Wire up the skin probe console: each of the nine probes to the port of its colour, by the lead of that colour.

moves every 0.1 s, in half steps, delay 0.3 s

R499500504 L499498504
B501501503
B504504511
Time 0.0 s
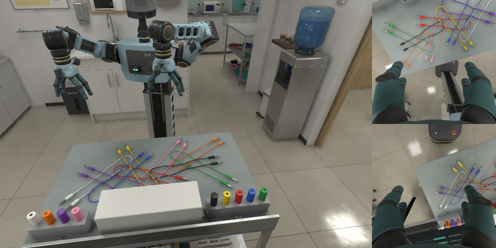C534 R382596449500600500598500481112t519434631i519566631m481566631r481434631e353554519 L482587439500600500402500519112t519566631i519434631m481434631r481566631e527547500

B507508522
B511512534
B515516545
B518519554
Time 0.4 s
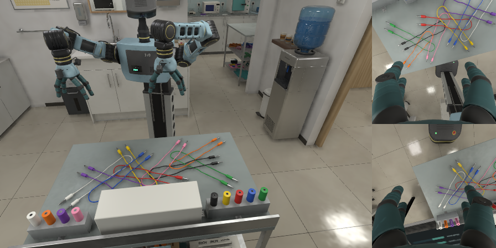C534 R384596447500600500599500483112t519434631i519566631m481566631r481434631e354554517 L485587440500600500401500517112t519566631i519434631m481434631r481566631e528547501

L506502500 B520522562
B522525569
R502496505 L502498505 B523527574
B524529578
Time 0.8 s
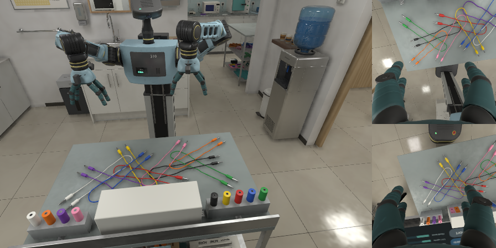C534 R409596432500600500600500497112t519434631i519566631m481566631r481434631e367554499 L510587438500600500400500503112t519566631i519434631m481434631r481566631e542547505

B525530581
B526530582
B525529581
B524528578
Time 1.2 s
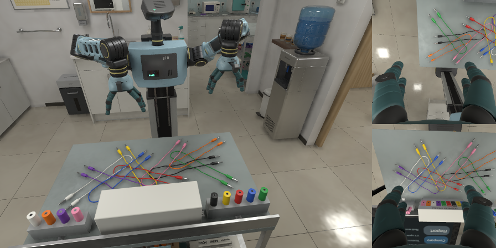C534 R458596415500600500598500522112t519434631i519566631m481566631r481434631e403554468 L554587446500600500402500478112t519566631i519434631m481434631r481566631e571547520

B523527574
B522525568
B519522560
B517518551
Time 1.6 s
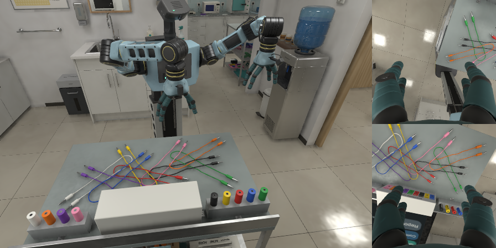C534 R505596410500600500590500544112t519434631i519566631m481566631r481434631e440554449 L591587463500600500410500456112t519566631i519434631m481434631r481566631e591547539

B514514542
B510511532
B506507520
B503503509
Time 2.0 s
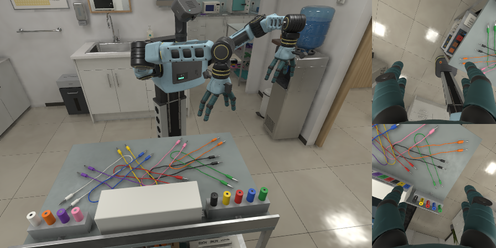C534 R535596413499600500583500556112t519434631i519566631m481566631r481434631e461554443 L613587478499600500417499444112t519566631i519434631m481434631r481566631e600547551

hold
hold
hold
hold
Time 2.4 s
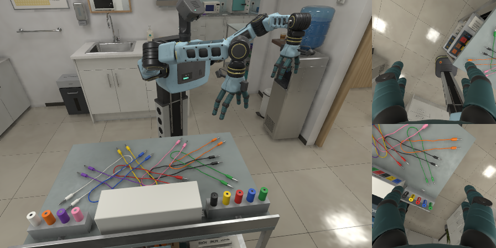C534 R545595415500600500580500560112t519434631i519566631m481566631r481434631e473554440 L619587484500600500420500440112t519566631i519434631m481434631r481566631e604547558

hold
hold
hold
hold
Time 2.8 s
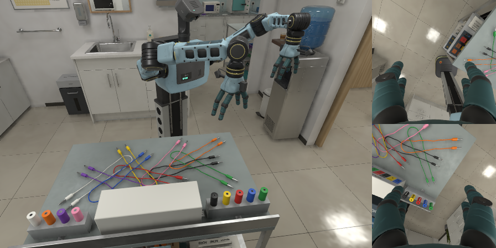C534 R545596415500600500580500560112t519434631i519566631m481566631r481434631e473554440 L619587483500600500420500440112t519566631i519434631m481434631r481566631e604547557

E494500
E476502
E446504
E412507
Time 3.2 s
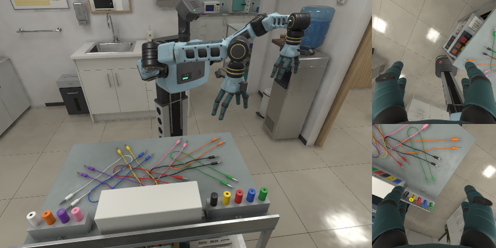C534 R544596415500600500580500560112t519434631i519566631m481566631r481434631e473554440 L619587483500600500420500440112t519566631i519434631m481434631r481566631e604547557

E382509
E360511
E349511
E350511
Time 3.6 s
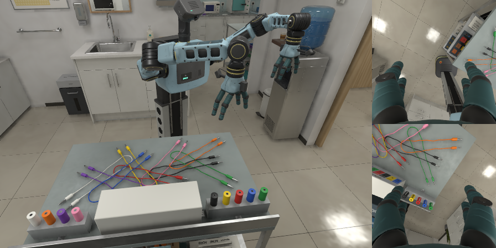C534 R545596415500600500580500560112t519434631i519566631m481566631r481434631e473554440 L619587483500600500420500440112t519566631i519434631m481434631r481566631e604547557

E363510
E387509
E420506
hold
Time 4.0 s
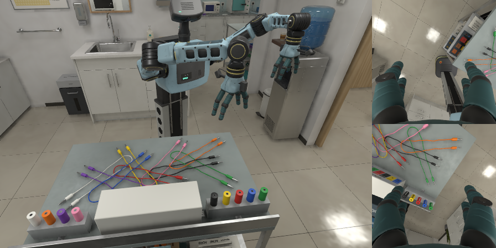C534 R545596415500600500580500560112t519434631i519566631m481566631r481434631e473554440 L619587483500600500420500440112t519566631i519434631m481434631r481566631e604547557

hold
hold
hold
hold
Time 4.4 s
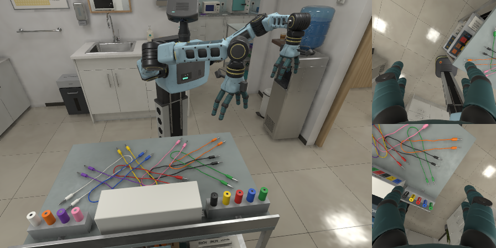C534 R544596415500600500580500560112t519434631i519566631m481566631r481434631e473554440 L619587483500600500420500440112t519566631i519434631m481434631r481566631e604547557

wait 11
Rt500509500i500491500m500491500r500509500 L495496505498488502500
Rt500512500i500488500m500488500r500512500 L491494507497476505500
Rt500511500i500489500m500489500r500511500 L485490510495458511500
Rt500511499i500490499m500490499r500510499 L482486513494444515500
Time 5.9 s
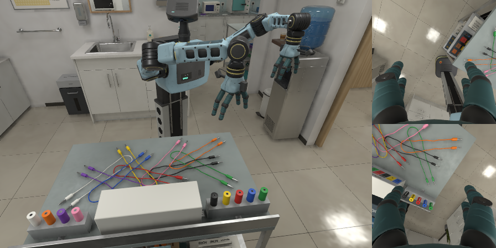C534 R545596415500600500580500560112t519434631i519566631m481566631r481434631e473554440 L619587483500600500420500440112t519566631i519434631m481434631r481566631e604547557

Rt500511500i500489500m500489500r500511500 L478484515493432519500
Rt500511495i500489497m500489497r500511497 L476482517495424521500
Rt500513488i500488491m500488491r500512491 L476482517497420523500e498494531
Rt500517482i500486485m500486485r500514485 L476480517499420524500e500496528
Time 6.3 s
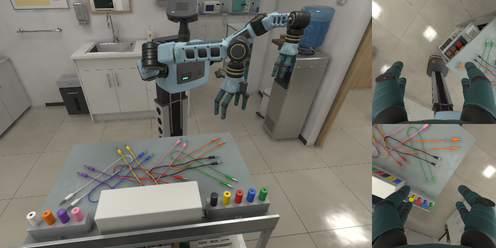C534 R544596415500600500580500560083t519451631i519551631m481551631r481449631e473554440 L616585485493600495443492419112t519566631i519434631m481434631r481566631e604547561

Rt500514485i500485483m500485483r500515483 L474482516500420526500e506506527
Rt500510489i500487486m500487486r500513486 L474482518502420528500e510512529
Rt500508494i500491490m500491490r500509490 L474482518504422530500e508512529
Rt500508496i500491494m500491494r500509494 L476482517506424531500e512518527
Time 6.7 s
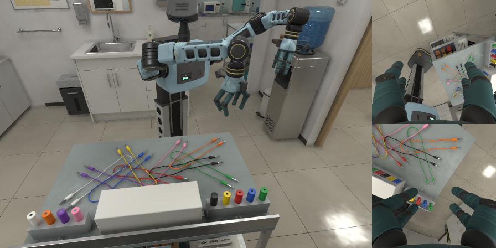C534 R545595415500600500580500560053t519468618i519537622m481537622r481463622e473554440 L613582487484598489481486403112t519566631i519434631m481434631r481566631e604546565

Rt500505499i500491497m500491497r500509497 L476482515508428531500
Rt500505500i500497499m500497499r500503499 L478484515508436529500
Rt500501500i500497499m500497499r500503499 L482486513508448525500
Rt500505497i500493496m500493496r500507496 L485490510507462519500
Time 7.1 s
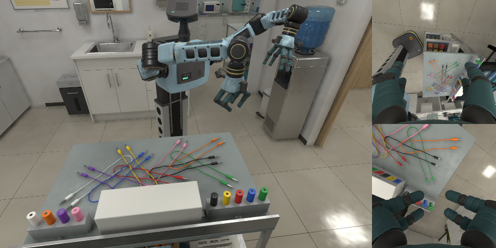C534 R545596415500600500580500560030t519478609i519524610m481524610r481476610e473554440 L609580490474595481529489405112t519566631i519434631m481434631r481566631e606548571

Rt500501500i500497500m500497500r500503500
Rt500505498i500494497m500494497r500506497
Rt500499501i500501501m500501501r500499501
Ri500501501m500501501r500499501 L498500500500500500500
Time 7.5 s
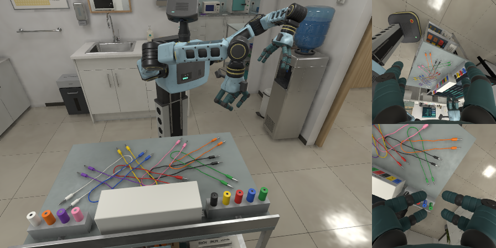C534 R545596415500600500580500560018t519483608i519517608m481517608r481483608e473554440 L606577491467592476557499418112t519566631i519434631m481434631r481566631e607550576

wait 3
L496498503
R494498503 L494498503
hold
L494498503
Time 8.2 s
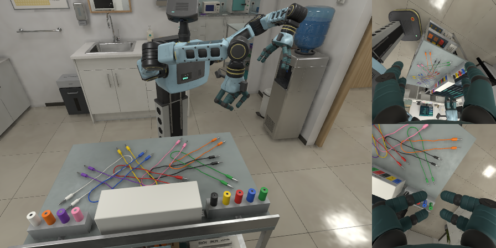C534 R545596415500600500580500560019t519482609i519518609m481518609r481482609e473554440 L606577491467591476558500418112t519566631i519434631m481434631r481566631e607550576

hold
hold
hold
R498500502
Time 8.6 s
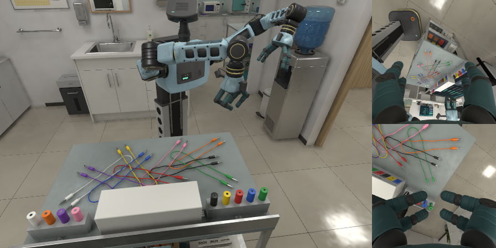C534 R544595415500600500580500560019t519482609i519518609m481518609r481482609e473554440 L605577492467591476558500418112t519566631i519434631m481434631r481566631e607550576

R503502506503494495500
R512504513507486489500
R523506521513474480500
R534506530518462469500
R545500536522452457500
R552492543523444444500
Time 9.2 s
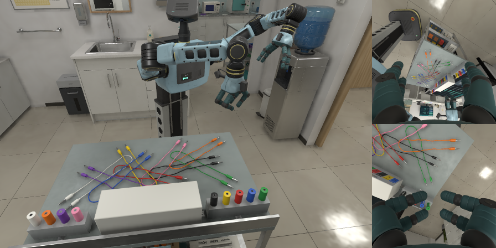C534 R546596416503600502577496564019t519482609i519518609m481518609r481482609e472554440 L605577492467591476558500418112t519566631i519434631m481434631r481566631e607550576

R559476548523438430500
R561456548521434416500
R556430541515434401500
R546402526507440386500
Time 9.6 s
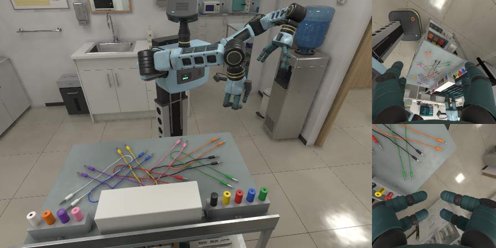C534 R555596423525595518552471581020t519482609i519518609m481518609r481482609e470559437 L605577492467591476558500418112t519566631i519434631m481434631r481566631e607550576

R529374508495452374500
R510350484485468363500e436572478
R487338467480486355500e427582486
R480360470489504360500e438600488
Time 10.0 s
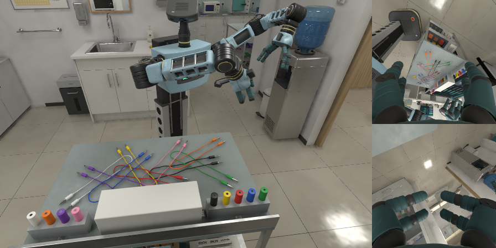C534 R565583430561568541495451587020t519482609i519518609m481518609r481482609e464568432 L605577492467591476558500418112t519566631i519434631m481434631r481566631e607550576

R484410490512516381500e453618496
R495464505538522410500e468626504
R497508506555526434500e476634515
R493536495566534453500e475634526
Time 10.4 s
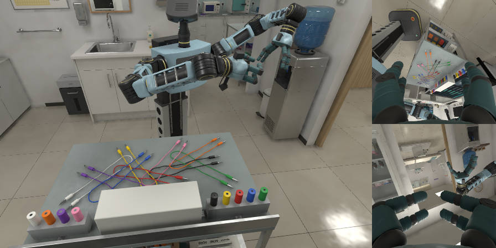C534 R565557427589509545458480588020t519482609i519518609m481518609r481482609e453581429 L605577492467591476558500418112t519566631i519434631m481434631r481566631e607551576

R490556471566548469500e474624534
R503570451553566493500e484596532
R524582442531574522500e505556520
R537592446511570553500e521522505
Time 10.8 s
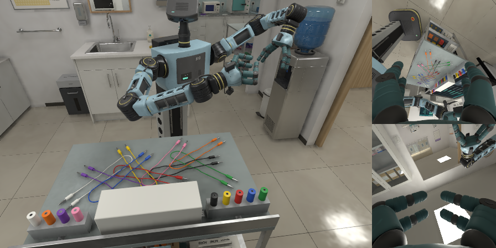C534 R565557426590463525463469588020t519482609i519518609m481518609r481482609e447602431 L605577491467591477558500418112t519566631i519434631m481434631r481566631e607550576

R528600456505554578500e526500496
R497596462511536591500e517488494
R453588464519520592500e499484494
R404596465521510594500e478488499
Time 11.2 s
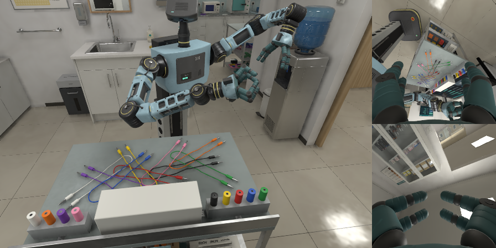C534 R569572414595479476511452587020t519482609i519518609m481518609r481482609e447613434 L605577492467591477558500418112t519566631i519434631m481434631r481566631e607550576

R361628459514502601500e452496507
R320664454503494611500e429502516
R286686459498482617500e413504526
R268680475496472620500e409498531
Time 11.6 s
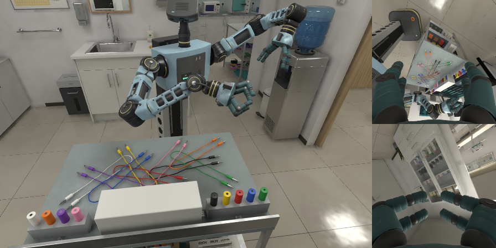C534 R557591407588534468545460580020t519482609i519518609m481518609r481482609e443612434 L605577492467591476558500418112t519566631i519434631m481434631r481566631e607550576

R265654496501462613500e416488532
R278620514508458602500e427482528
R300586528514456589500e441478524
R327556534518458574500e452478521
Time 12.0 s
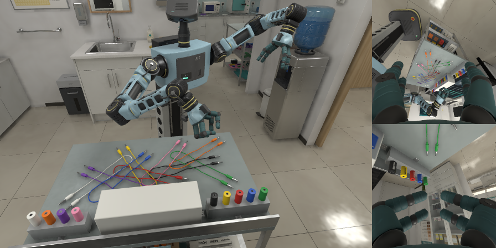C534 R525619402559577474550490586020t519482609i519518609m481518609r481482609e431612438 L605577491467591476558500418112t519566631i519434631m481434631r481566631e607550576

R357534534519464562500e466480515
R387518530517470548500e475484511
R420508523515478534500
R450504515509486521500
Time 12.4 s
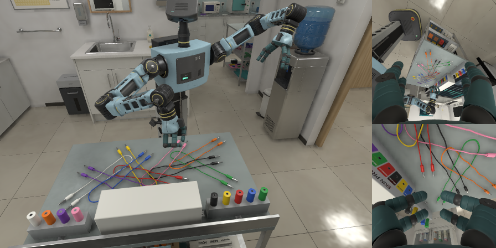C534 R489634407516598493525503597020t519482609i519518609m481518609r481482609e417607444 L605577491467591476558500418112t519566631i519434631m481434631r481566631e607550576

hold
hold
hold
R498500500500502502500
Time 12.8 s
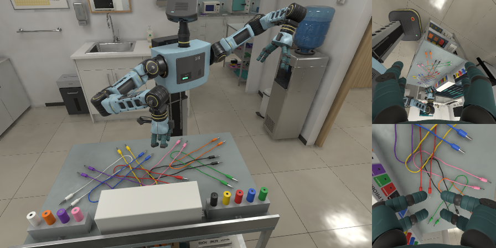C534 R478635410501600500514500599020t519482609i519518609m481518609r481482609e414605446 L605577491467591477558500418112t519566631i519434631m481434631r481566631e607550576

hold
R498498502
R498488502500500500500
R498474500e501486494
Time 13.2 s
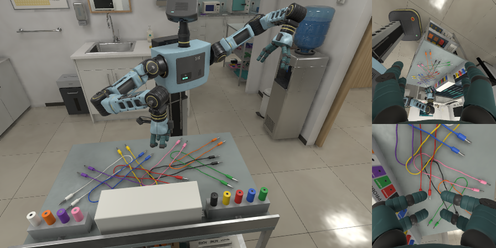C534 R478636410500600500514500599020t519482609i519518609m481518609r481482609e414605445 L605577491467591477558500418112t519566631i519434631m481434631r481566631e607550576

R498490486e503478492
R501530465e503488494
R508570444
R516592429
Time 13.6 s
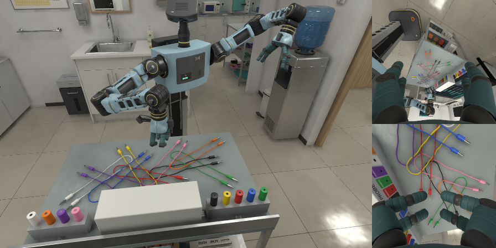C534 R477633409500600500514500599020t519482609i519518609m481518609r481482609e414603445 L605577491467591477558500418112t519566631i519434631m481434631r481566631e607550576

R523600430
R524598440
R519586459
R509570481
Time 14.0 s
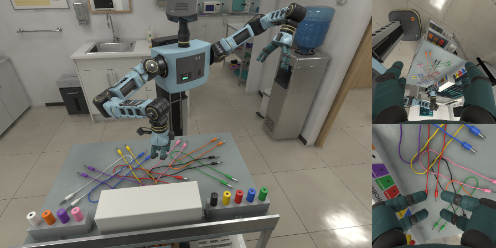C534 R479644400500600501515499599020t519482609i519518609m481518609r481482609e417606443 L605577491467591476558500418112t519566631i519434631m481434631r481566631e607550576

R503546495 L499498504
R498526502
hold
hold
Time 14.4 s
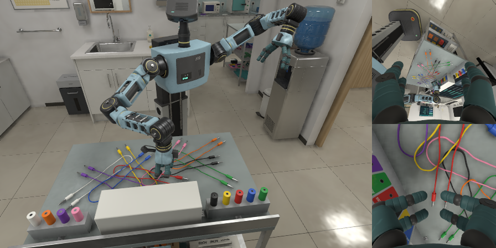C534 R482658393500600501515499599020t519482609i519518609m481518609r481482609e424612442 L605577491467591477558500418112t519566631i519434631m481434631r481566631e607550576

hold
R500498502
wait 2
R502498502
hold
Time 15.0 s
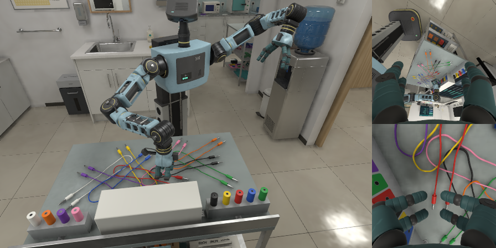C534 R482661393500600500514500599020t519482609i519518609m481518609r481482609e424613442 L605577491467591477558500418112t519566631i519434631m481434631r481566631e607550576

hold
hold
R502500502500502500500
R514514502500510500500
R526534500500518500500
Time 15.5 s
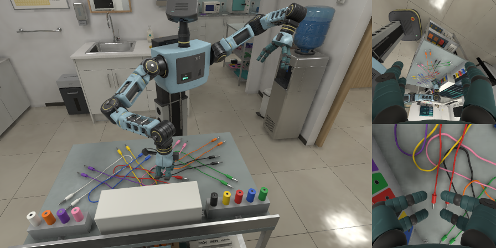C534 R483661393500600500514500599020t519482609i519518609m481518609r481482609e424613442 L605577491467591477558500418112t519566631i519434631m481434631r481566631e607550576

R530562500500520500500
R524580501498516500500
R514582502498510500500
R505572503
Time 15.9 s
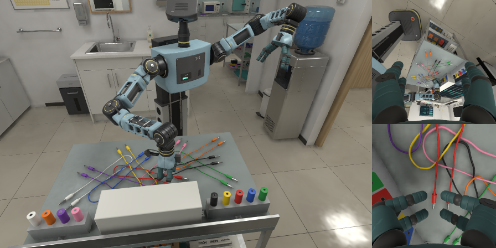C534 R486665393500600501522499598020t519482609i519518609m481518609r481482609e428616442 L605577491467591476558500418112t519566631i519434631m481434631r481566631e607550576

R501554504
R498536502
hold
hold
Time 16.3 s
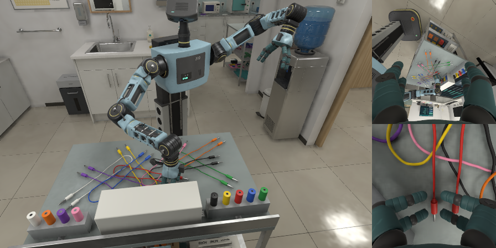C534 R488677393499600500526500596020t519482609i519518609m481518609r481482609e430620443 L605577491467591477558500418112t519566631i519434631m481434631r481566631e607550576

R500502502
hold
hold
Rt500505501i500495501m500496501r500504501
hold
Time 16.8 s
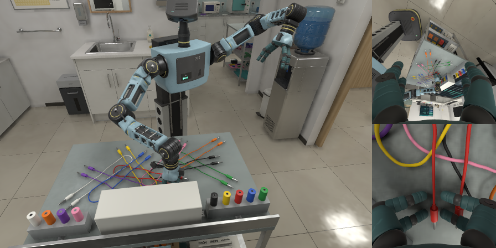C534 R488680393500600500526500596019t519482609i519518609m481518609r481482609e430621443 L605577492467591476558500418112t519566631i519434631m481434631r481566631e607550576

Rm500496500r500504500
Rt500505500i500495500m500495500r500505500
Rt500505500i500495500m500495500r500505500
Rt500505500i500495500m500501500r500499500
Rt500505500i500495500m500501500r500499500
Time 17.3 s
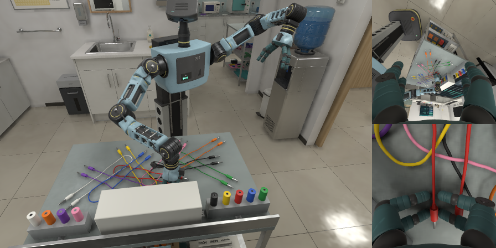C534 R488680393500600500526500596010t519487609i519513609m481514609r481486609e430621443 L605577492467591476558500418112t519566631i519434631m481434631r481566631e607550576

Rt500505500i500495500
Rt500502500i500499500
R498504502t500507494i500489491m500488492r500512492
Rt500513487i500480480m500479482r500521482
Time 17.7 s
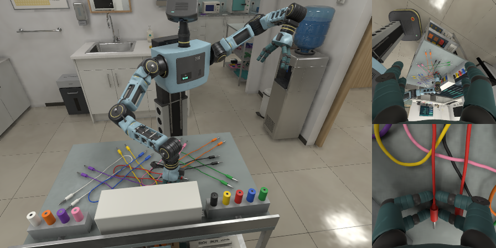C534 R488680393500600500526500596001t519492610i519509610m481514609r481486609e430621443 L605577492467591476558500418112t519566631i519434631m481434631r481566631e607550576

Rt500517481i500476471m500475473r500525473
Rt500516483i500476473m500476475r500523475
Rt500515485i500478476m500477476
R498490502t500514487i500479478r500522476
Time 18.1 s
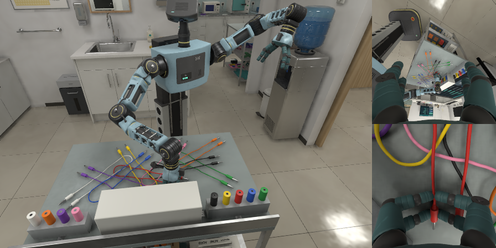C534 R488681393499600500526500596000t519493608i519508608m481512608r481489608e431621443 L605577491467591477558500418112t519566631i519434631m481434631r481566631e607550576

R498472502500502500500
R497448505500518500500
R493428511498542498500i500480478
R487418520498564498500
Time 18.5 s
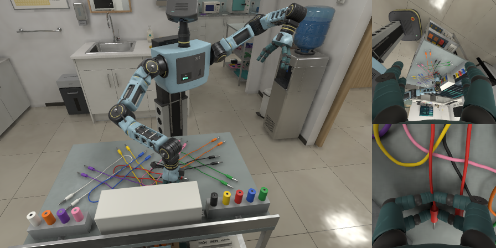C534 R488680393500600500526500596000t519495606i519505606m481511607r481489607e430621443 L605577491467591477558500418112t519566631i519434631m481434631r481566631e607550576

R480420529498580498500
R472428534498590498500
R467440537498594498500
R460454530498596498500
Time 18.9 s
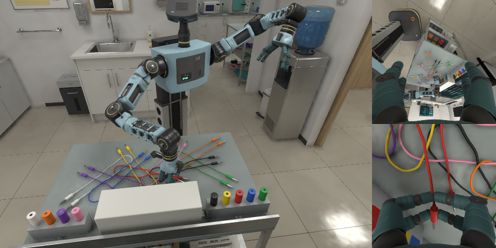C534 R487669395500600499549501587000t519495606i519505606m481511607r481489607e427619443 L605577491467591477558500418112t519566631i519434631m481434631r481566631e607550576

R456472514497596496500
R460500485497584496500
R473532453497564496500
R488550439498540498500
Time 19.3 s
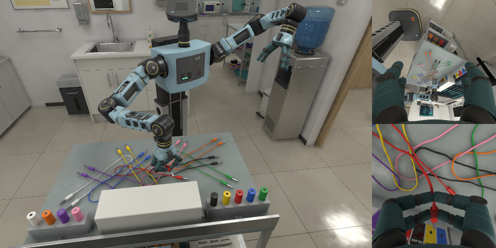C534 R481659400500600496587502549000t519495606i519505606m481511607r481489607e420615445 L605577491467591477558500418112t519566631i519434631m481434631r481566631e607550576

R498550444
R503536463
R502518482
R499506496498500500500
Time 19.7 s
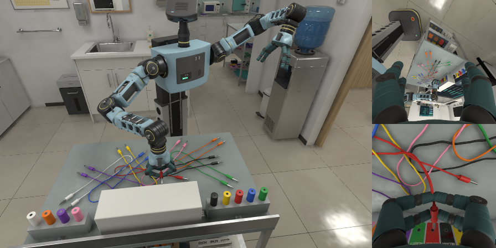C534 R477664393501600495599500514000t519495606i519505606m481511607r481489607e419615446 L605577491467591476558500418112t519566631i519434631m481434631r481566631e607550576

hold
hold
hold
R501500494492498499500
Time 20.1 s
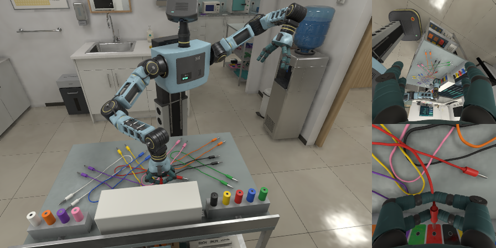C534 R477668389501600495599500513000t519495606i519505606m481511607r481489607e422618446 L605577491467591476558500418112t519566631i519434631m481434631r481566631e607550576

R502502486488496498500
R502502482
R501500480494498499500
R502500482
